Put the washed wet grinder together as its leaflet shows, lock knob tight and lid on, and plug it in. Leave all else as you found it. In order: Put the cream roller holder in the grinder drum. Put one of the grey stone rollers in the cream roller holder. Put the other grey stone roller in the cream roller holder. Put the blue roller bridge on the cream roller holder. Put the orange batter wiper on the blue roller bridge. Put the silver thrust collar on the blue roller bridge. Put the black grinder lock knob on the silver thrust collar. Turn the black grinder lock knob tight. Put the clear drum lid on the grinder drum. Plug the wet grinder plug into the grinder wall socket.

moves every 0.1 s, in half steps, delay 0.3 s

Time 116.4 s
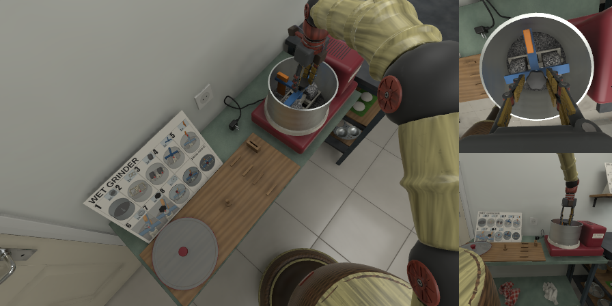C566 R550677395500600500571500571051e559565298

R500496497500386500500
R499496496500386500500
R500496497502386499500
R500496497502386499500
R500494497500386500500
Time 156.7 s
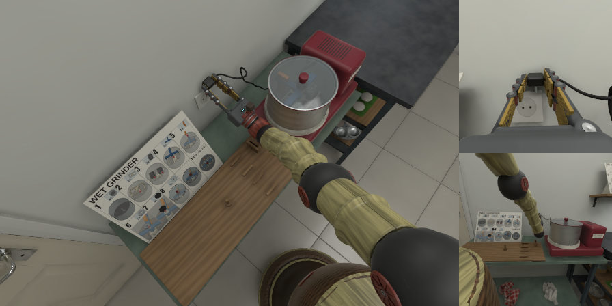C566 R468676398429466562566500576040e541625284

hold
hold
hold
hold
R500500497
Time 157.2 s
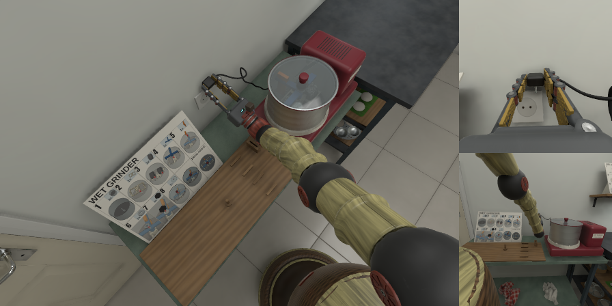C566 R468676398429466562566500575040e541625284

R500504497
R500506497497500495500
R502504496492500489500
R504508492485500482500
R507512490480500475500
R507514490475500469500
R506512491474500467500
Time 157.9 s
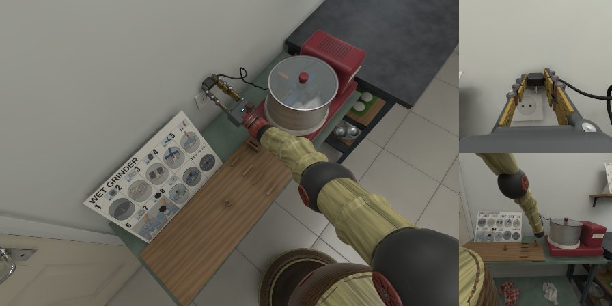C566 R468677398428469562566500575040e541623283

R504510492471500466500
R503508493474500470500
R501506494475500471500
R501506494479500473500
R502504496483500480500
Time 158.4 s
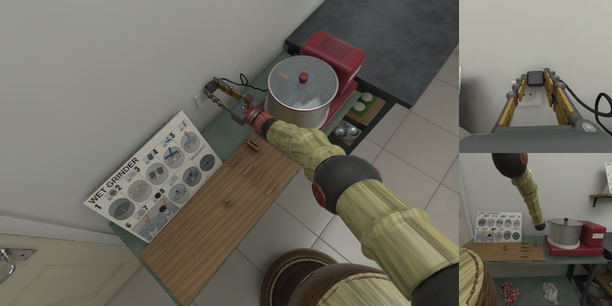C566 R470679396425499566566500575040e544605280

R502502496490500485500
R500502497494500492500
hold
hold
R506494491
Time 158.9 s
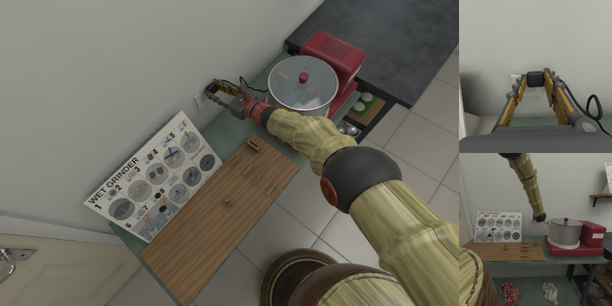C566 R470681396427523564566500575040e544593278

R512490486498500501500
R516488481494502509500
R512490482488504521500
R505496487475506535500
R499510488465510544500
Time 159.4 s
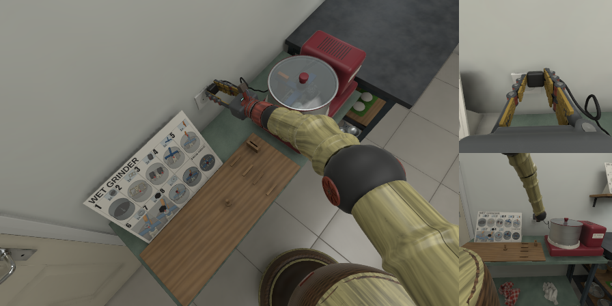C566 R471681395427525564566500575040e544591277

R495516493458512552500
R494516492458512554500
R496518491456512556500
R496516491456512556500
R496518491456514556500
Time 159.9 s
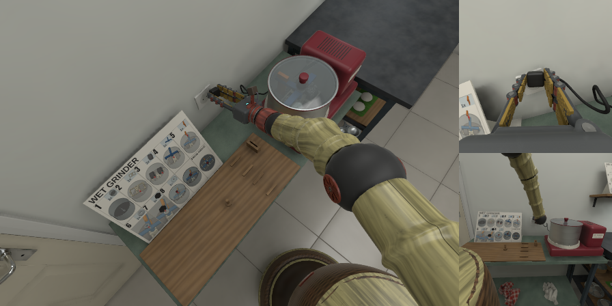C566 R472683392425518564565537566040e545593279

R496520491458514554500
R495518489458514554500
R496518491458512554500
R496518491460512551500
R497514492465510544500
